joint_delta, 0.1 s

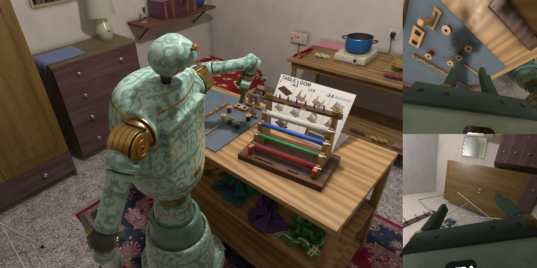R joints 1 38 -108 55 -83 108 -144, -229 -271 786, -80 45 40, -14 52 -85, 110. L joints -57 49 73 116 135 -147 -124, 128 582 985, -21 -5 -98, 19 -98 1, 42. Torso joints 347. Base. Camera 627 -808 1767, -40 73 -56, 90 44 -7

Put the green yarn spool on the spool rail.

R500500500501500500500500 L518467476468475498537500
